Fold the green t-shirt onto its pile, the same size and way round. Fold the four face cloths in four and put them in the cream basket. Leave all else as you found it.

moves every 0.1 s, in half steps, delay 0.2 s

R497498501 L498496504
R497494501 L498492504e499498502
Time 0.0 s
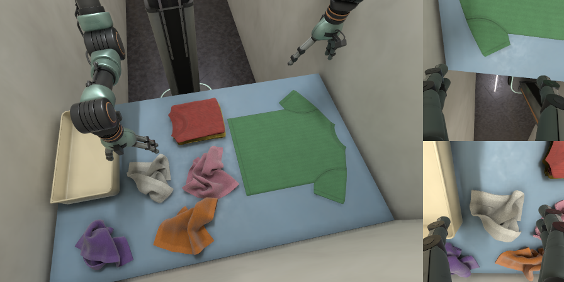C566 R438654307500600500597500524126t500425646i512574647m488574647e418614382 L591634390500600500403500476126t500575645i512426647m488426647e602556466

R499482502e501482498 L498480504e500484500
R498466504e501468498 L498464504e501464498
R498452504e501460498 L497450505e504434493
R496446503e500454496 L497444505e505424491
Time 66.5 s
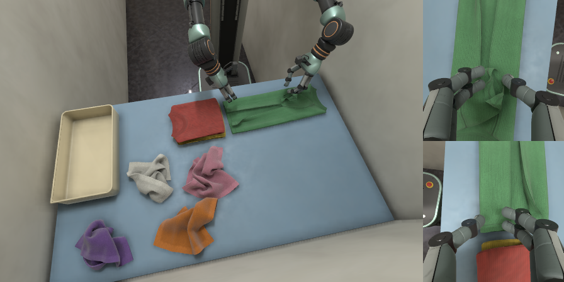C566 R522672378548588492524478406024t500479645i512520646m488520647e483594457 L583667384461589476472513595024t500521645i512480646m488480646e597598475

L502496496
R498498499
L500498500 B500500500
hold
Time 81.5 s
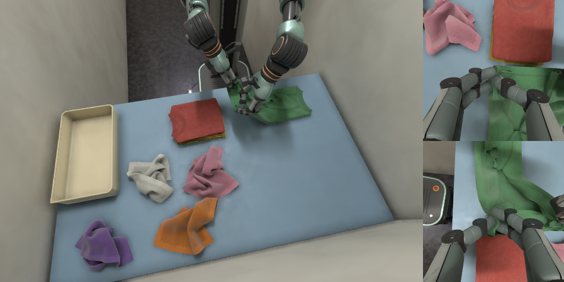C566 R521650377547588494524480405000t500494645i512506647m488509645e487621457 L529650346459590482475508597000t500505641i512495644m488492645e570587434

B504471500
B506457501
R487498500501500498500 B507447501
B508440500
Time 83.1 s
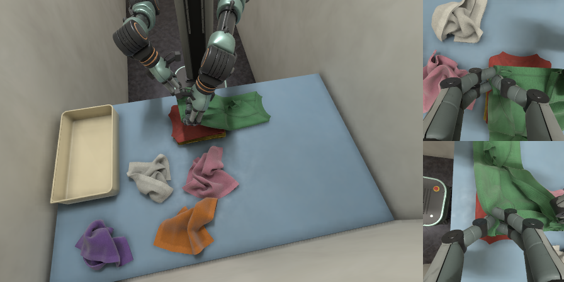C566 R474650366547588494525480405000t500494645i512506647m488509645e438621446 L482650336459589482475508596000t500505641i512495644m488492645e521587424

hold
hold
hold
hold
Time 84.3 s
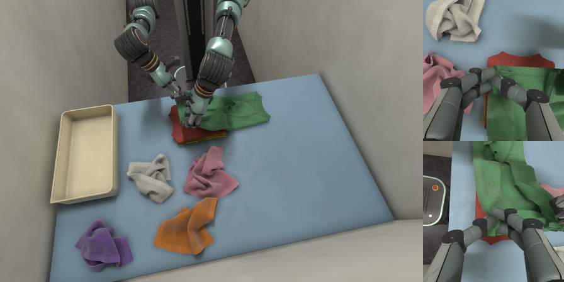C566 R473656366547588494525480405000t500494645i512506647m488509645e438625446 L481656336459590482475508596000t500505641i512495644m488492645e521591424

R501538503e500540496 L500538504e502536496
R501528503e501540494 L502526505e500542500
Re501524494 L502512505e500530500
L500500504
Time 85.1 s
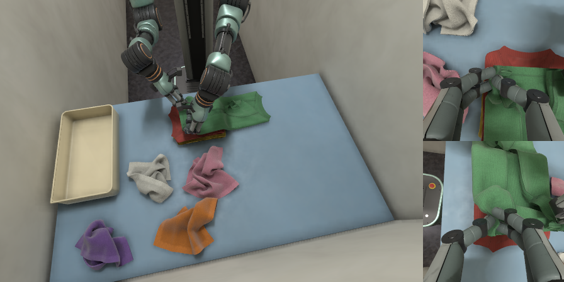C566 R473666366547588494525480405000t500494645i512506647m488509645e438637446 L480666336459590482475508596000t500505641i512495644m488492645e521603424

B500499500
B501491500
B504478500
B505469500
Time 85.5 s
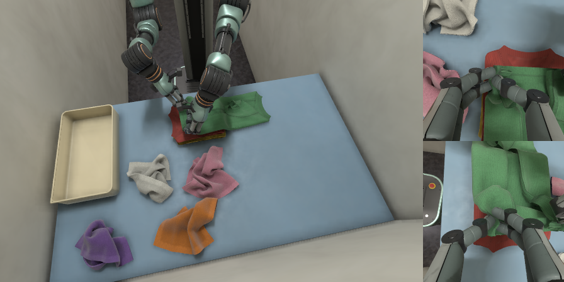C566 R473666366547588494525480405000t500494645i512506647m488509645e438637446 L480666336459590482475508596000t500505641i512495644m488492645e521603424

B505471500
B502484500
hold
hold
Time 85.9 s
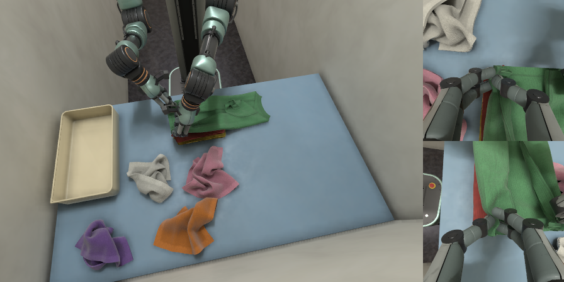C566 R460667363547588494524480405000t500494645i512506647m488509645e427637443 L468667333460590482475508597000t500505641i512495644m488492645e511603421

hold
hold
hold
hold
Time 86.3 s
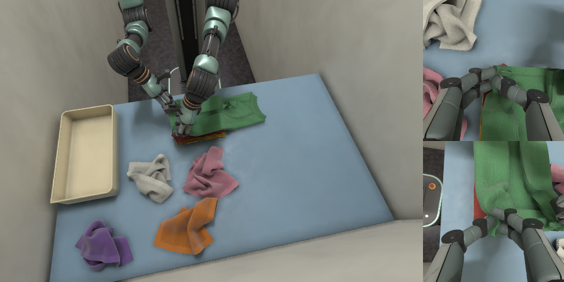C566 R463666364547588494525480405000t500494645i512506647m488509645e427637443 L471666333459589482475508596000t500505641i512495644m488492645e510603421

hold
hold
hold
hold
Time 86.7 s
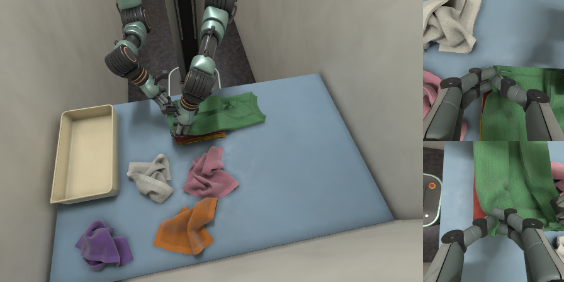C566 R461666363547588494525480405000t500494645i512506647m488509645e426637443 L469666333459590482475508596000t500505641i512495644m488492645e510603421

hold
R499502502 L500500504
R501514503e499514497 L502512505e502510496
R501528503e499530497 L503528504e502526496
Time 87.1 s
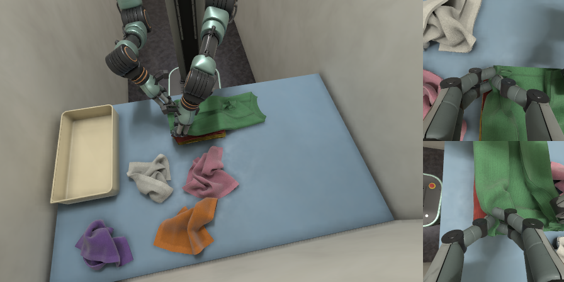C566 R462666363547588494525480405000t500494645i512506647m488509645e427637443 L469666333459590482475508596000t500505641i512495644m488492645e510603421

R501536503e500540496 L503538504e502536496
R500528500e500532496 L501528503e502528496
R500516500e500518496 L500514504e502514496
R501502503
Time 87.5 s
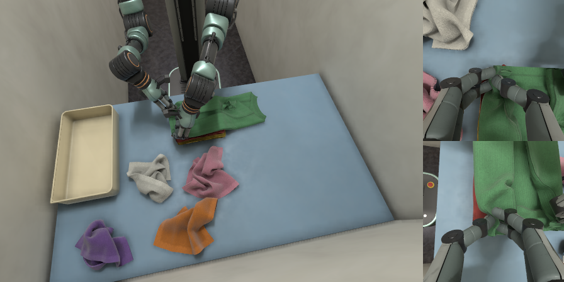C566 R462673363547588494525481405000t500494645i512506647m488509645e426642443 L469673333459590482475508596000t500505641i512495644m488492645e510608421

hold
hold
hold
hold
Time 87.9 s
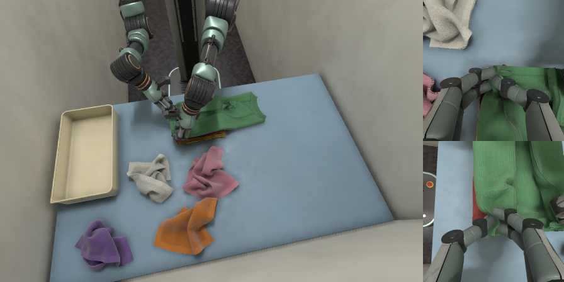C566 R462674363547588494525480405000t500494645i512506647m488509645e427645443 L469674333459590482475508596000t500505641i512495644m488492645e510611421

hold
Rt500520487i500483490m500485493 Lt500486492i500510495m500514493
Rt500502496i500499496m500498498 Lt500501500i500497500m500500499
Rt500486500i500513499m500510501 Lt500515504i500486503m500488502
Rt500482501i500517500m500513501 Lt500518504i500483503m500486502
Rt500481502i500518502m500514502 Lt500519504i500484503m500485502
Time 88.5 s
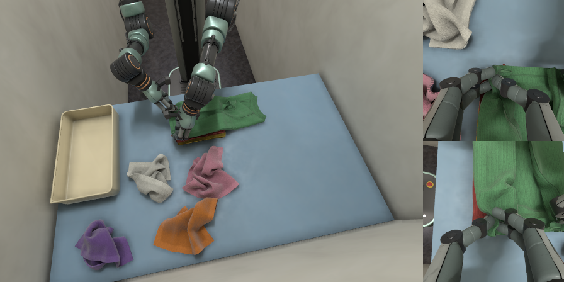C566 R462674363547588494525480405000t500493644i512506646m488510645e427645443 L469674333459590482475508596000t500506642i512493644m488491645e510611421

Rt500490501i500510501m500507501 Lt500510502i500492501m500493501
Rt500498501i500503501 Lt500506501m500498500
hold
Ri500499500
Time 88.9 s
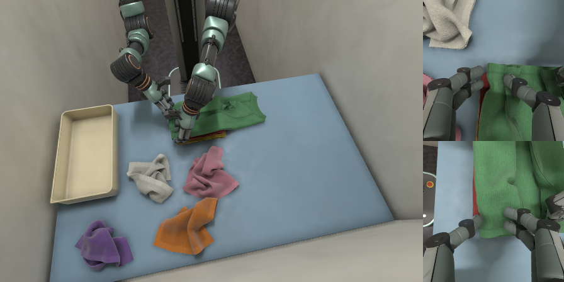C566 R462674363547588494525481405031t500475645i512523647m488522647e427645443 L469674333459590482475508596030t500524646i512478647m488477647e510611421

R500498504t500501500
Lt500501500
Lt500500499
hold
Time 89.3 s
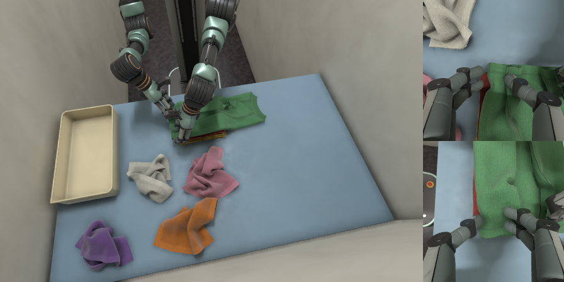C566 R462674364547588494525480405029t500477646i512522647m488522647e427645443 L469674333459590482475508596031t500525646i512478647m488478647e510611421

R500498504 Lt500499500
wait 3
Lt500499500
hold
R501498503
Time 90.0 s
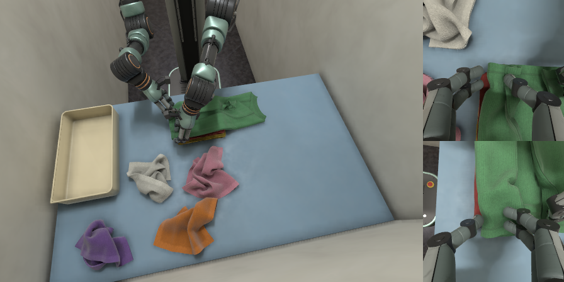C566 R462674364547588494525480405028t500477646i512522647m488523647e427645444 L469674333459590482475508596029t500524645i512478647m488478647e510611421

L502496505
hold
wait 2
R501496503 L500494504
R501488503e499490497 L500486504e501486498
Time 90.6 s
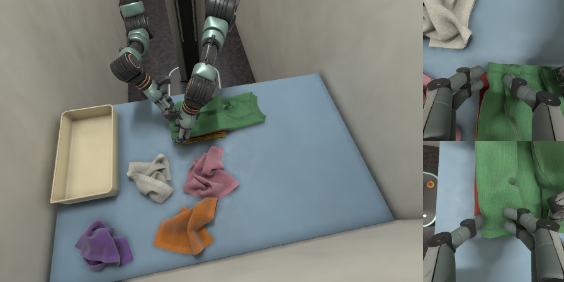C566 R462674364547588494525480405028t500477646i512522647m488523647e427645444 L469674334459590482475508596029t500523645i512478647m488478647e510612422

R501474503e499476497 L502474505e502470496
R501460503e499460497 L503460504e502456496
R501450503e500454496 L502450505e501452498
R501446503e498454495 L502444505e501454498
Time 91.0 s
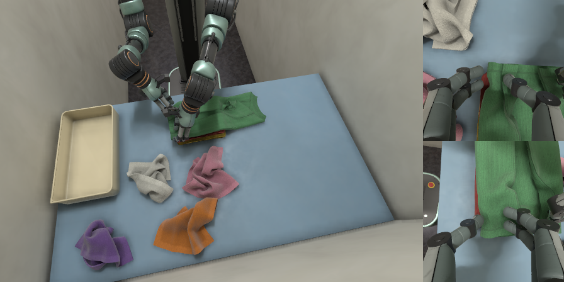C566 R462670364547588494525481405028t500477646i512522647m488523647e427643444 L469670334459590482475508596029t500523645i512478647m488478647e510610422

R499446502e498454495 L500446504e501454498
R499452502e498456495 L501452503e502452496
R499456502e499456497 L501456503e502452496
R501458503e499456497 L501456503e502452496
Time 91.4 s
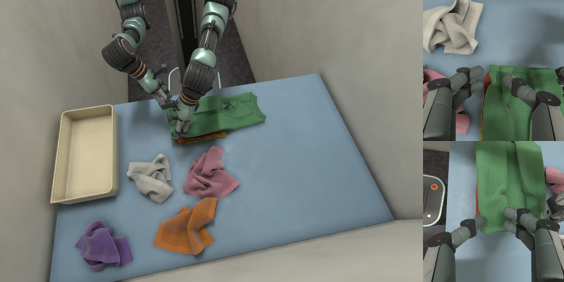C566 R462659364547588494525480405028t500477646i512522647m488523647e427633444 L469659334459590482475508596029t500523645i512478647m488478647e509601422

R501458503e499456497 L502456505e502452496
R501456503e499456497 L502456505e502452496
R502456501e499456497 L500456504e502450496
R502458501e499456497 L501456503e503450495
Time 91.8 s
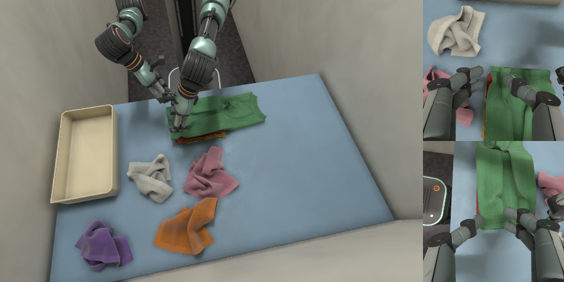C566 R462651364547588494525481405028t500477646i512522647m488523647e427625444 L469650334459590482475508596029t500523645i512478647m488478647e509592422

R501458503e499456497 L501456503e502452496
R499460502e499458497 L503458504e502452496
R501468503e497458501 L502468505e503450495
R501482503e498472499 L502482505e503464495
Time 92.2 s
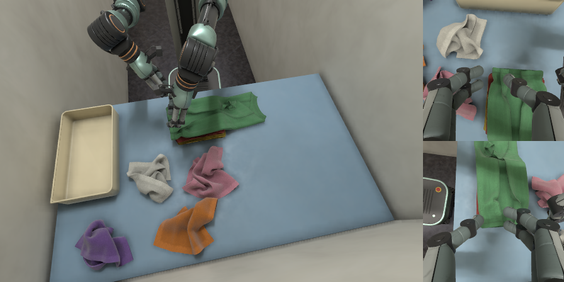C566 R462642364547588494525480405028t500477646i512522647m488523647e427615444 L469642333459590482475508596029t500523645i512478647m488478647e509583422

hold
hold
hold
hold
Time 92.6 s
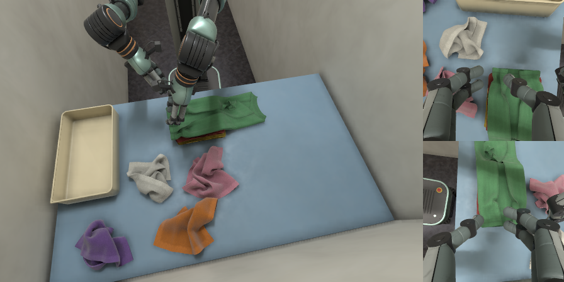C566 R462639364547588494525481405028t500477646i512522647m488523647e427610444 L469639334459590482475508596029t500523645i512478647m488478647e510576422

hold
B500500503
B501501512
B501502524
B502503536
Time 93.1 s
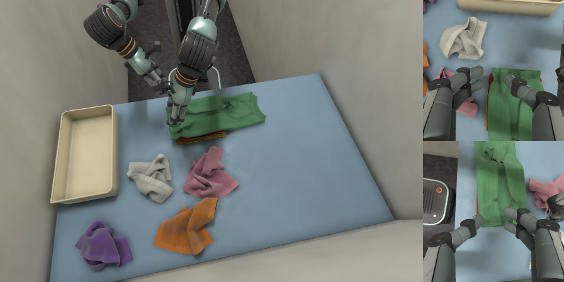C566 R462639364547588494525480405028t500477646i512522647m488523647e427610444 L470639334460590482475508596029t500523645i512478647m488478647e510577422

B502504547
B503505556
B503506564
B504506570
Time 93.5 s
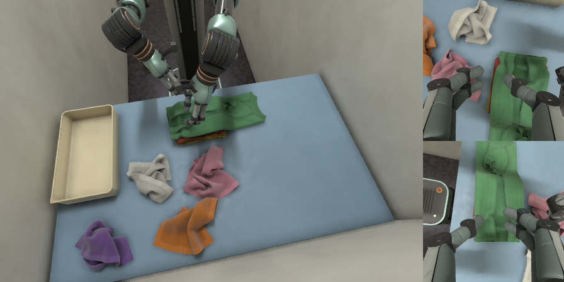C566 R477639364547588499534480408028t500477646i512522647m488523647e434610439 L487639334462590478465508593029t500523645i512478647m488478647e519577426

B504507575
B504507580
B504507581
B504507578
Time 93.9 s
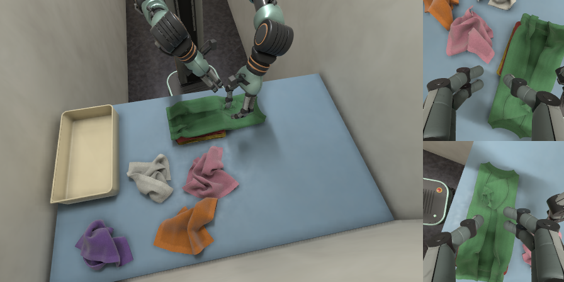C566 R508639367547588508552481417028t500477646i512522647m488523647e451610433 L524639340467590471447508584029t500523645i512478647m488478647e536577436

B504507577
B503506571
B503505563
B503505556
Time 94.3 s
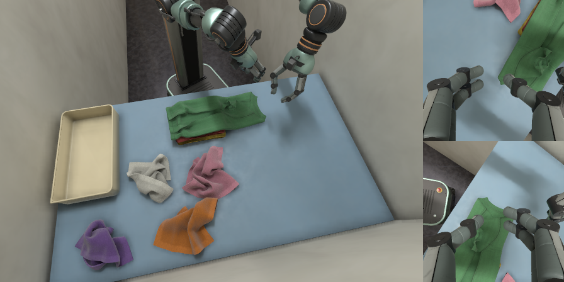C566 R542639378543588519570481431028t500477646i512522647m488523647e471610429 L565639356474590464429508570029t500523645i512478647m488478647e554577453

B502504546
B502503536
R497498501 B501502523
B501501511
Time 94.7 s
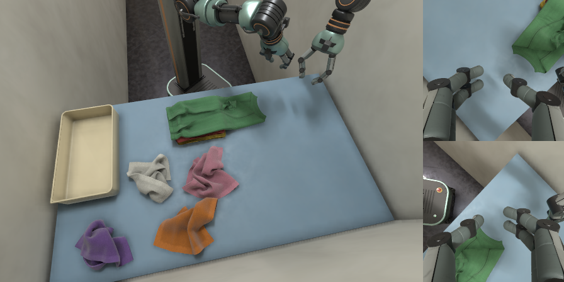C566 R564639392539588526581481444028t500477646i512522647m488523647e486610429 L590639373481590460418508557029t500523645i512478647m488478647e563577467

hold
hold
hold
hold
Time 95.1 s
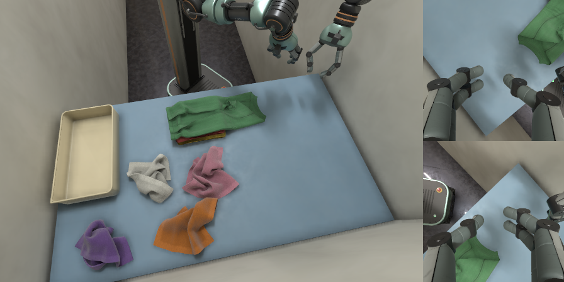C566 R570639396538588528583481448028t500477646i512522647m488523647e490610430 L597639379483590459416508553029t500523645i512478647m488478647e565577471

hold
R488504498501514503500t500502500i500499500m500499500
R475508491503530506500t500505498i500496499m500496499
R469512490504536509500t500502500i500498500m500498500
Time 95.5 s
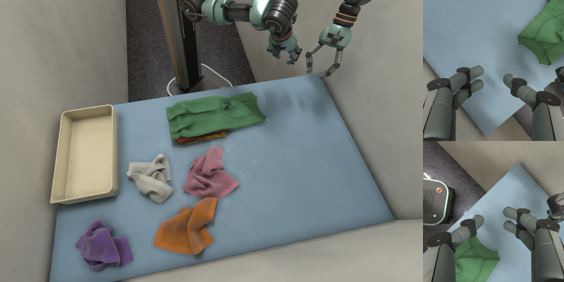C566 R570639395538588528583480448028t500477646i512522647m488523647e489610430 L596639378483590459416508553029t500523645i512478647m488478647e565577470

R472512489504536509500t500505498i500496499m500497499
R474512490505536507500t500499501i500500501m500500501
R475512491505534507500
R475514491502534508500
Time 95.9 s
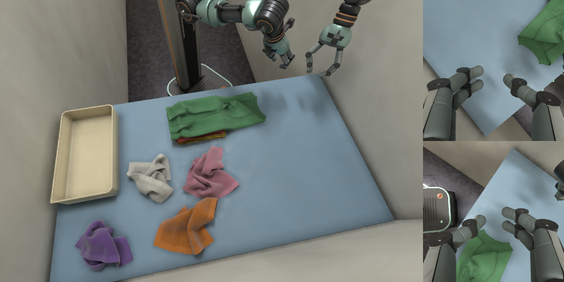C566 R564641393539590521569487429023t500480645i512520646m488520646e485613432 L596639378483590459416508553029t500523645i512478647m488478647e565577470

R476514489502534508500
R478514490504536509500
R480514491504536509500
R481514492503536506500
